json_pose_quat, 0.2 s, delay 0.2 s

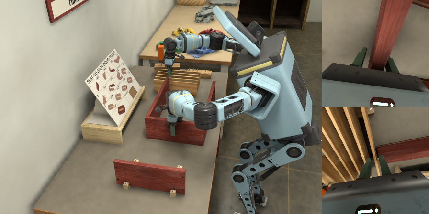R 647 -114 152, 1 2 -100, -18 98 2, 25. L 443 343 75, 1 -1 -100, 13 -99 1, 50. Base. Camera -57 1609 1117, 34 -76 -55, -92 -39 -3
{"right": {"position": [0.647, -0.114, 0.152], "rotation": [0.005, -0.091, 0.996, 0.012], "gripper": 0.025}, "left": {"position": [0.443, 0.343, 0.075], "rotation": [0.003, 0.998, 0.065, 0.003], "gripper": 0.050}, "base": [0.000, 0.000, 0.000]}

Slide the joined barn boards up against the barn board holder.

{"right": {"position": [0.651, -0.119, 0.135], "rotation": [0.002, -0.084, 0.996, 0.000], "gripper": 0.024}, "left": {"position": [0.446, 0.342, 0.063], "rotation": [0.003, 0.998, 0.069, 0.005], "gripper": 0.010}}
